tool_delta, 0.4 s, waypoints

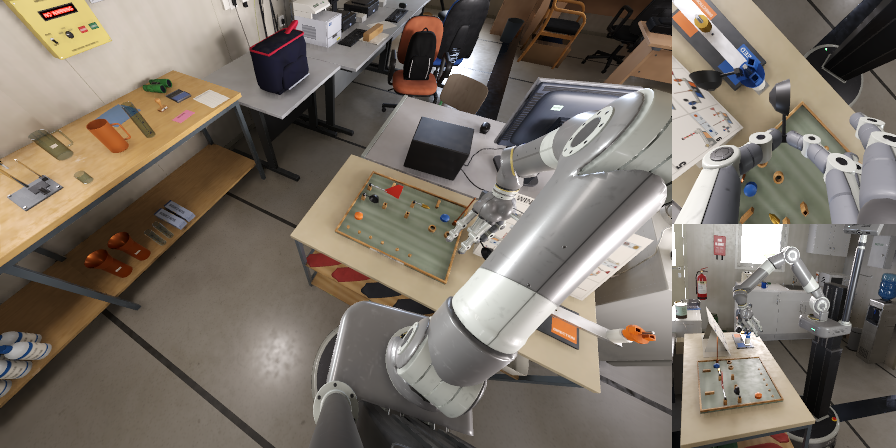R 500 686 378, 3 95 -31, -97 -5 -25, 4, tips 0 -15 175, 30 94 176, 0 12 177, -30 97 176. Base. Camera 925, 0 85 53, 100 0 0

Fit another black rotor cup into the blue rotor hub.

R600450516491502525496t500517493i500500500m500474487r500500500 B500500500
